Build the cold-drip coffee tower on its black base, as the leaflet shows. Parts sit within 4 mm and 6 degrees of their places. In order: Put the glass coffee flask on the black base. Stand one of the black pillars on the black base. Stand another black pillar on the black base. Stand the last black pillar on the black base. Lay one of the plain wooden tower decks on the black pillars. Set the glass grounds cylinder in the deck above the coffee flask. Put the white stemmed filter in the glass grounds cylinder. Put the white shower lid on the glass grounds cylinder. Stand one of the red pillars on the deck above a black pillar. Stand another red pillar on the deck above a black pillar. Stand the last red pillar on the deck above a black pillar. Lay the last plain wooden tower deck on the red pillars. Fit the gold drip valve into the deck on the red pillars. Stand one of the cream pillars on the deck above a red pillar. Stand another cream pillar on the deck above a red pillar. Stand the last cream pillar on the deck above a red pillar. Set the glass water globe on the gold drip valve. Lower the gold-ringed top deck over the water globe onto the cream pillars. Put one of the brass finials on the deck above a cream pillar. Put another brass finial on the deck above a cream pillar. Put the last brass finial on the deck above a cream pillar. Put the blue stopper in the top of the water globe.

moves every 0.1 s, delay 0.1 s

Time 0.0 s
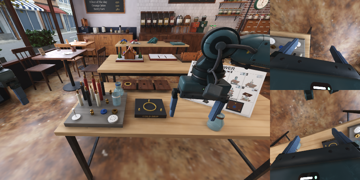C531 R546565314499600501401499515110e611522276 L380569337501600500401501514110e374523263 E508531

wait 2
L500500499
L499500498500499500500
L499500497500498499500
L499500496500497499500e499500497
L499501495500497499500e499499495
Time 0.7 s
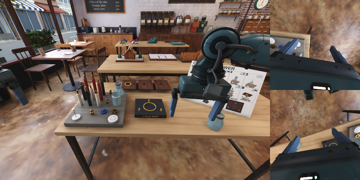C531 R546565314499600501401499515110e611522276 L380569336501600500401501513110e374524262 E508531

L499500494500497499500e498502494
L499501493500496498500e497504494
L499502492500495497500e496506491
L500503492500495497500e496507492
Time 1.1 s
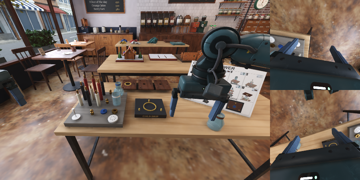C531 R546565314499600501401499515110e611522276 L379569334503600500400503508110e373525259 E508531

L501503492500495497500e496508492
L502504492499495497500e497507492
L503504492499495496500e497507492
L505505492499495496500e497508492
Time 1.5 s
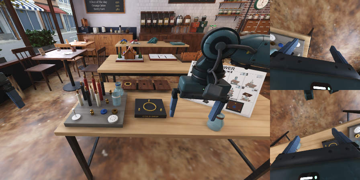C531 R546565314499600501401499515110e611522276 L380570330508600500400508500110e371528256 E508531

L507505492500495496500
L509506492499495496500
L511506494499495495500e497512496
L513506495499496495500e497515497
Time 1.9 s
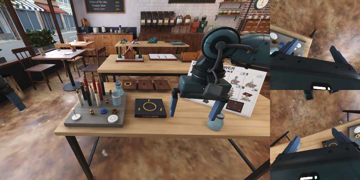C531 R546565314499600501401499515110e611522276 L383572327514599500401514493110e370532253 E508531

L515505496499497495500e498514501
L518505497498497495500e499513503
L520504498498497495500e499513505
L521503499498498496500e499513505
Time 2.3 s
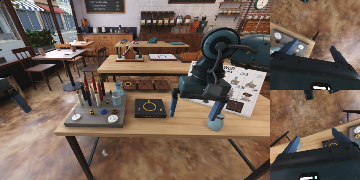C531 R546565314499600501401499515110e611522276 L389575325521598499403521487110e369538253 E508531

L523502499499499496500e499511506
L524501500499500496500
L525498501499501497500
L525497501498501498500e502509512
